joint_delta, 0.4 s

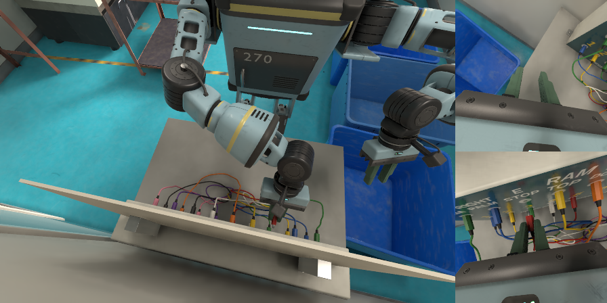R joints 107 -4 -102 69 -108 74 -101, 565 79 162, 43 -1 -90, -2 -100 0, 13. L joints 129 68 -115 133 -111 80 -94, 421 325 215, 42 15 -89, 34 -94 0, 30. Torso joints 492. Base. Camera 675 -13 765, -42 -12 -90, -21 98 -3

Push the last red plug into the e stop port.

R497496500478499489475487 B500500500
